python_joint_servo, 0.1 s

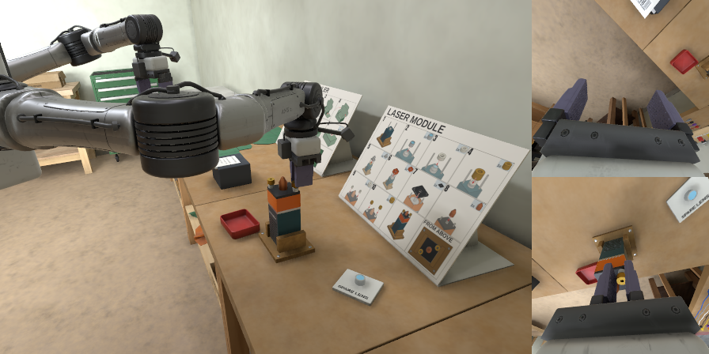R joints 89 81 -93 92 90 -86 -134, 452 -568 179, 0 0 -100, -58 -81 0, 16. L joints 103 6 -85 94 103 -96 89, 441 -80 331, 0 0 -100, 0 -100 0, 94. Torso joints 361. Base. Camera -128 -963 495, 69 60 -40, 63 -77 -6
right.servo_j([1.559, 1.417, -1.631, 1.608, 1.568, -1.502, -2.330])
right.gripper.move(0.016)
left.servo_j([1.795, 0.104, -1.479, 1.638, 1.801, -1.668, 1.555])
left.gripper.move(0.094)
torso.move(0.361)
base.move(0.000, 0.000, 0.000)

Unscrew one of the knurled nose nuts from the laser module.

right.servo_j([1.543, 1.411, -1.613, 1.612, 1.566, -1.502, -2.646])
right.gripper.move(0.031)
